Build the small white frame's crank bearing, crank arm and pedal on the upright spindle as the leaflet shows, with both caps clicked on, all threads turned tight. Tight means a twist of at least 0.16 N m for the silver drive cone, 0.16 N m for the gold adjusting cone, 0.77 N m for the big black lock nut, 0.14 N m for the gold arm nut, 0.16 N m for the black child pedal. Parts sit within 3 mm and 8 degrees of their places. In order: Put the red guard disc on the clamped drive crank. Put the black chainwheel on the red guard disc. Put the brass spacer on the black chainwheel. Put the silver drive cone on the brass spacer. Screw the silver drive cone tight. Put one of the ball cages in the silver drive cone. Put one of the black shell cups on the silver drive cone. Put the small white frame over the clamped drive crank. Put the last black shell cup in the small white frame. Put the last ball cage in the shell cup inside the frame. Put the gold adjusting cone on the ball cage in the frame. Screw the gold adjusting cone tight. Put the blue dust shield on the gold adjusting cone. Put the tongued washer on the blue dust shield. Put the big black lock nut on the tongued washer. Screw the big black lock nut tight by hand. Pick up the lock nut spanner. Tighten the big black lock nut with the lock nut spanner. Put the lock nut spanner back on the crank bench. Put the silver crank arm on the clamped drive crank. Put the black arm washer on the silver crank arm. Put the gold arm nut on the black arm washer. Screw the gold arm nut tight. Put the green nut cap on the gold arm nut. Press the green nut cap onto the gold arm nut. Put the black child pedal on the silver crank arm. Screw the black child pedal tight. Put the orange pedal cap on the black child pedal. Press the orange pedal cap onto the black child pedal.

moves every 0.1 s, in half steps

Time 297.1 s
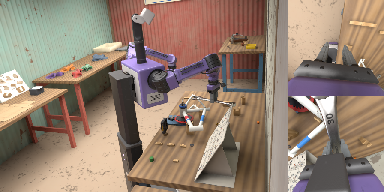C520 R595694695499600499565501576031e578603621 L538691807500600500589500454044e462602799

R476512542502410501500
R480508533502430501500
R486504522500452500500e501520511
R491502511501476498500
R498498503500490500500
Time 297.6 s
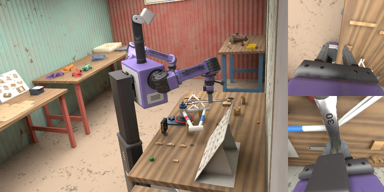C520 R591697702500600499518501598031e579609626 L538691807500600500589500454044e462602799

hold
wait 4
R498496499
hold
hold
R485494496502498501500
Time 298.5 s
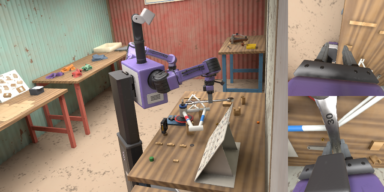C520 R591697702499600499517501599031e579609626 L538691807500600500589500454044e462602799

R474494495
R468494493503498500500
R472494494
R475494496
R477496497
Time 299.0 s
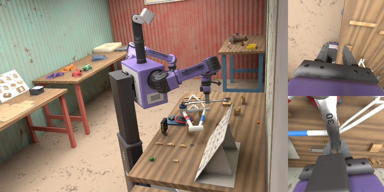C520 R585696701500600501516499599031e579607624 L538691807500600500589500454044e462602799

R478496499499498502500
R477498497
R470498497
R462498496
hold
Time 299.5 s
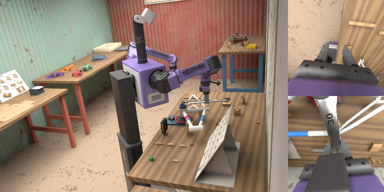C520 R585696701502600501517499599031e578605624 L539692807499600500589501454044e462602799

hold
hold
R477498500
R492498501
R505496504e504520501
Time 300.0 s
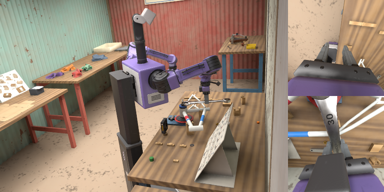C520 R584697701500600500516500599031e578605625 L538692807499600500589501454044e462602799

R519494505
R538496504
R540500503
R529500502
hold
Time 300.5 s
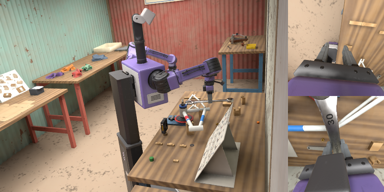C520 R591697702499600500515500599031e579608625 L538691807499600500589501454044e461602799

hold
R496494499
hold
R498496499
R488498499
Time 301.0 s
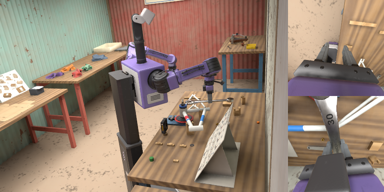C520 R591696702499600500515500599031e579608625 L538691807499600500589500454044e462602799

R474496498500498500500
R468496499
R470496497
R475496496
R478496496
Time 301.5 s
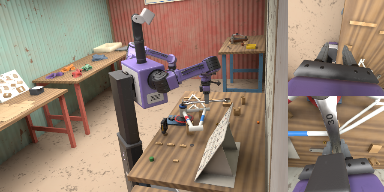C520 R585696701500600500515500599031e578606625 L538691807500600500589500454044e462602799

R480496497
R480498497
R480498497
R480496497e501502496
R487496497e501502496
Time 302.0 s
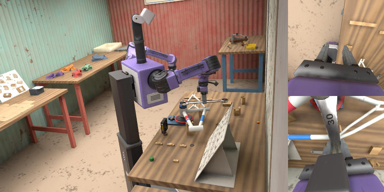C520 R580696701500600500515500599031e578605625 L538691807500600500589500454044e462602799

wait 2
R498496499
hold
R498496496500500500500
R495496481500512500500
R491496463500526500500
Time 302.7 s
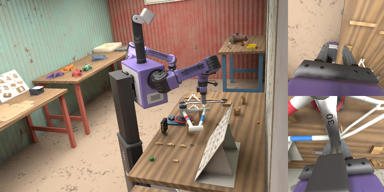C520 R579696699500600500519500598031e578605624 L538692807500600500589500454044e462602799

R488496450500536500500
R484498445500540503500
R480496447500540503500e497482458
R477496447499538502500
R473496449499538502500
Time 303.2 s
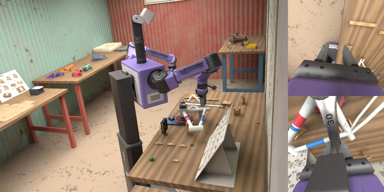C520 R576696688500600501550499587031e578600615 L538691807500600500589500454044e462602799

R469496451499538502500
R466498452499538502500
R464498455499538502500e492482471
R460498457500538503500
R458496460500538503500
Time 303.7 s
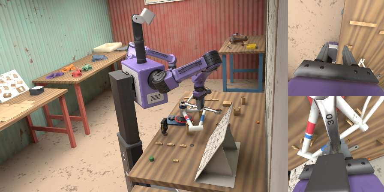C520 R569696678501600501575499566031e576595608 L538692807499600500589500454044e462602799

R455496463499538502500
R456496466498536503500
R465498476499526504500
hold
hold
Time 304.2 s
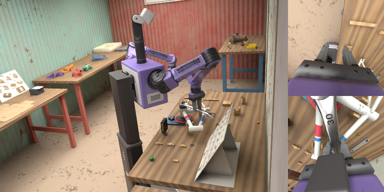C520 R563696673501600501587499549031e574591606 L538691807499600500589500454044e462602799

hold
hold
R497496498499496502500
R501496498499494502500
R510498490
R520498480
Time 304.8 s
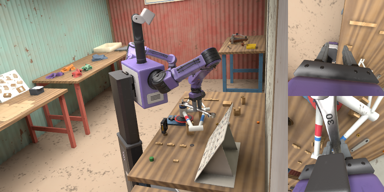C520 R563696673500600500586500551031e574591606 L538691807500600500589500454044e462602799

R529496472e498510460
R531490469500504500500e494508455
R525470474500526500500
R516446482500554500500
R509424492500578500500
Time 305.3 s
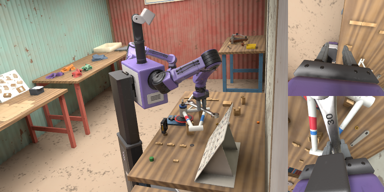C520 R569692667500600500593500537031e571590597 L538691807499600500589501454044e461602799

R505416496500592500500e461438482
R512424491500598500500e461444482
R521442486500598500500e464454485
R535468474500596500500e470466487
R547492465500596500500e479478489
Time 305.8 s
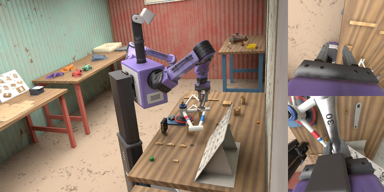C520 R573678664500600500592500461031e563578594 L538691807500600500589500454044e462602799

R556512457500594500500e486488489
R562524452500594500500e492494494
R563530450500592500500e496498499
R566530450500592497500e500498503
R564530449500592497500e502500507
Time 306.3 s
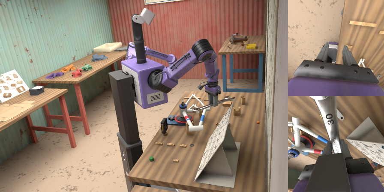C520 R586682654499600500545500411031e561576593 L538691807500600500589500454044e461602799

R564530449498592499500e504500511
R563530450500592500500e507504513
R565530451500592500500e511506516
R563530450500592497500e514508518
R564530449500592497500e515512519
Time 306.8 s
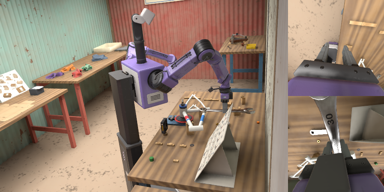C520 R603691641499600499463499407031e564578596 L538691807500600500589500454044e462602799

R564530449500592497500e518516519
R566530450498592499500e520522520
R565530451498592499500e521526521
R563530450498592499500e523528520
R563530450498592499500e524532518
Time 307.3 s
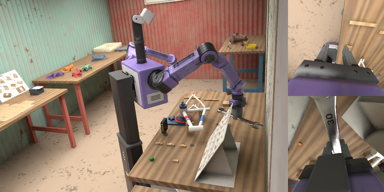C520 R617699631498600499412498452031e569583601 L538691807500600500589500454044e461602799

R563530450498592499500e525536519
R562530452498590499500e524540518
R558526454498584499500e521540516
R545520464498564499500e517534511
R531512476498542499500
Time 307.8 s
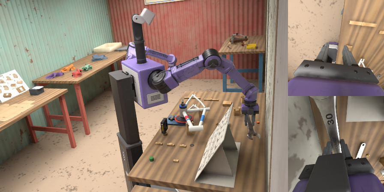C520 R632707619498600500404498528031e574593604 L538691807500600500589500454044e461602799

R514504488498522499500
R504498495
hold
hold
hold
